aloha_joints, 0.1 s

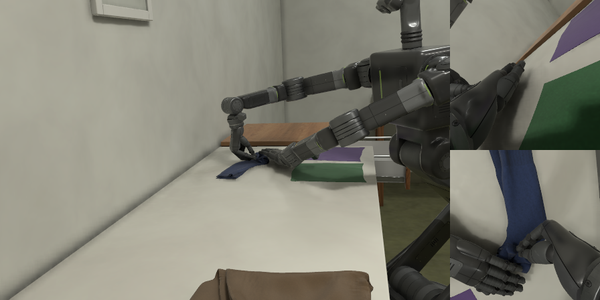R joints 79 50 -80 68 84 -92 14, 478 -381 813, -72 -4 -69, 69 4 -72, 0, tips 15 42 125, 25 48 125, 7 52 126, -10 43 56, -22 42 51. L joints 69 -18 -111 52 19 8 50, 391 -357 745, 11 -54 -84, 1 84 -54, 30, tips 55 -104 74, 26 -144 97, 4 -153 102, -18 -145 97, -40 -123 85. Torso joints 244. Base. Camera 962 1309 1227, -21 -95 -21, -97 23 -7
[1.206, -0.319, -1.938, 0.909, 0.325, 0.138, 0.865, 0.31, 0.055, -0.104, 0.074, 0.026, -0.144, 0.097, 0.004, -0.153, 0.102, -0.018, -0.145, 0.097, -0.040, -0.123, 0.085, 1.379, 0.872, -1.404, 1.183, 1.463, -1.614, 0.251, 0.00, 0.015, 0.042, 0.125, 0.025, 0.048, 0.125, 0.007, 0.052, 0.126, -0.010, 0.043, 0.056, -0.022, 0.042, 0.051, 0.244, 0.000, 0.000, 0.000]

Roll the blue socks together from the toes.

[1.201, -0.331, -1.939, 0.875, 0.287, 0.158, 0.904, 0.31, 0.055, -0.104, 0.074, 0.026, -0.144, 0.096, 0.004, -0.154, 0.102, -0.018, -0.145, 0.097, -0.039, -0.123, 0.085, 1.375, 0.863, -1.405, 1.171, 1.459, -1.606, 0.247, 0.00, 0.020, 0.080, 0.106, 0.018, 0.033, 0.117, 0.004, 0.035, 0.115, -0.011, 0.042, 0.056, -0.021, 0.041, 0.051, 0.245, 0.000, 0.000, 0.000]
